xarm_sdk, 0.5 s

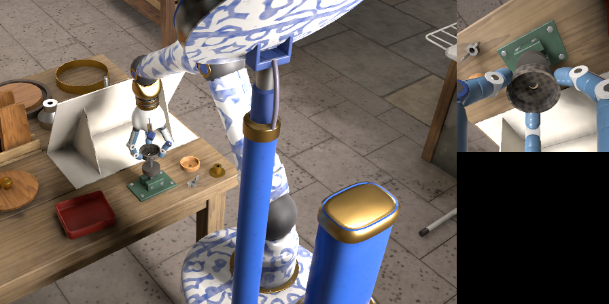R 522 40 933, 0 -1 -100, 81 58 -1, 50, tips 0 -32 146, 29 17 146, -30 17 146. Base. Camera -637 643 1968, 63 -47 -62, -57 -82 4
arm.set_servo_cartesian([522.0, 40.1, 933.1, -179.6, 0.1, 125.5])
arm.set_gripper_position(302)
arm.move_thumb(0.0, -32.1, 146.1)
arm.move_index(28.8, 16.9, 146.2)
arm.move_middle(-29.6, 17.2, 146.0)
base.move(0.0, 0.0, 0.0)

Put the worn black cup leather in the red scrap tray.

arm.set_servo_cartesian([502.4, 114.9, 985.7, -183.7, 2.7, 136.9])
arm.set_gripper_position(214)
arm.move_thumb(0.0, -16.9, 140.8)
arm.move_index(9.9, 6.1, 138.7)
arm.move_middle(-10.5, 6.5, 138.6)
base.move(0.1, 0.0, 0.0)
